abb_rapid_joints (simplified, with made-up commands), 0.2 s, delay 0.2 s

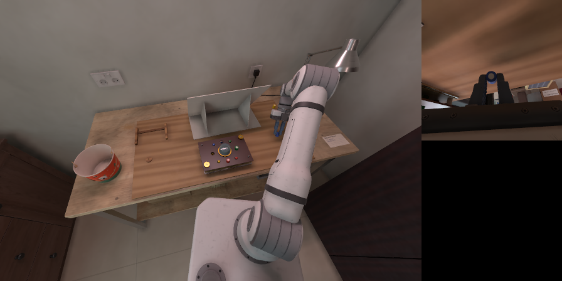R joints 16 56 76 -6 81 -9, 562 -171 879, -56 5 -83, -8 -100 -1, 17. Torso joints 521. Base. Head 5 54. Camera -3 156 1543, 58 5 -81, 8 -100 0
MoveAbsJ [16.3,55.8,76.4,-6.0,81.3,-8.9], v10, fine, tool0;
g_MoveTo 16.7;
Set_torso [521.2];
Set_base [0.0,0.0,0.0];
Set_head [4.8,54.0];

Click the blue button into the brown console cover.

MoveAbsJ [20.2,41.0,98.2,-4.9,45.9,-34.7], v500, fine, tool0;
g_MoveTo 0.0;
Set_base [-0.1,0.1,0.0];
Set_head [4.7,54.0];
